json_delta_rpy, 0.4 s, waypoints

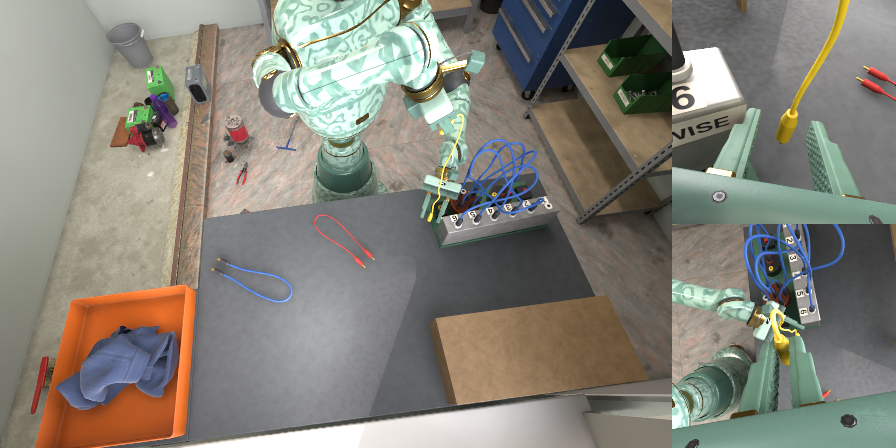R 561 -116 501, 20 44 -87, 91 -42 0, 11. L 581 -72 78, 44 -76 -49, -87 -50 0, 40. Base. Camera 841 -555 1028, -40 22 -89, 60 80 -7

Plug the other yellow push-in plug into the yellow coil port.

{"right": {"position": {"x": 0.7, "y": -0.1, "z": -0.5}, "grip": 0.00}, "left": {"position": {"x": -2.8, "y": 3.9, "z": 7.9}}, "base": {"forward": 0.1, "left": 0.0, "turn_left": 0.0}}
